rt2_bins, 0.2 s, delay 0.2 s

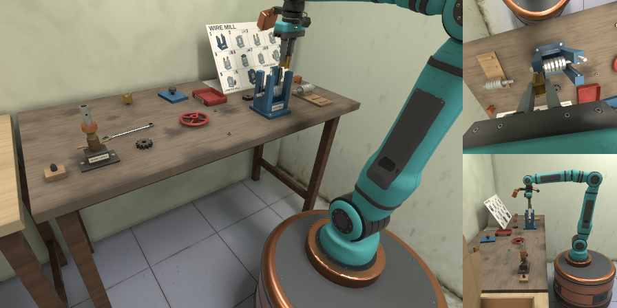R 515 135 1005, 1 0 -100, -42 91 -1, 21. Base. Camera -460 533 1257, 81 -18 -55, -18 -98 4

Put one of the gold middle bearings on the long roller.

0 128 128 119 128 128 128 254 128 128 128
